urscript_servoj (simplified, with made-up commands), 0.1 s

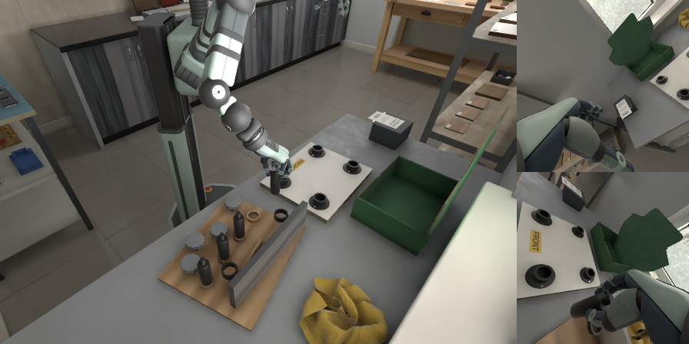R joints 145 20 -73 119 -62 -5 -48, 344 -489 143, 0 1 -100, 100 2 0, 22, tips 13 22 104, 19 56 105, 5 56 105, -8 34 49. L joints 158 15 57 85 52 -39 -33, 491 43 423, 0 1 -100, -91 41 1, 81, tips 13 10 103, 18 -89 104, 3 -89 105, -11 -90 102. Torso joints 724. Base. Camera 358 -1107 669, -7 76 -65, 100 9 0
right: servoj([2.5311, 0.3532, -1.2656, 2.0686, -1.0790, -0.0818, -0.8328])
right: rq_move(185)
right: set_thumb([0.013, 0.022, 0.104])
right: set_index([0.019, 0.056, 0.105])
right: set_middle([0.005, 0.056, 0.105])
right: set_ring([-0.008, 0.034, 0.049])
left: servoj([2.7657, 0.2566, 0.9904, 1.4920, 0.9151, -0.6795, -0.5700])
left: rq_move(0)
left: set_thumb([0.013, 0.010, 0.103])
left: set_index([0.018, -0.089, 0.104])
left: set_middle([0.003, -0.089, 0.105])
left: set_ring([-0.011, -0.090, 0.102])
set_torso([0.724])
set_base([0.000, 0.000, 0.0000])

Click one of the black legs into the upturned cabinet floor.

right: servoj([2.4841, 0.2506, -1.1574, 2.0510, -1.0821, -0.0573, -0.7518])
right: rq_move(231)
right: set_thumb([0.014, 0.031, 0.102])
right: set_index([0.019, 0.052, 0.104])
right: set_middle([0.005, 0.051, 0.103])
right: set_ring([-0.008, 0.034, 0.048])
left: servoj([2.7673, 0.2561, 0.9915, 1.4922, 0.9159, -0.6806, -0.5691])
set_base([0.000, 0.000, 0.0004])
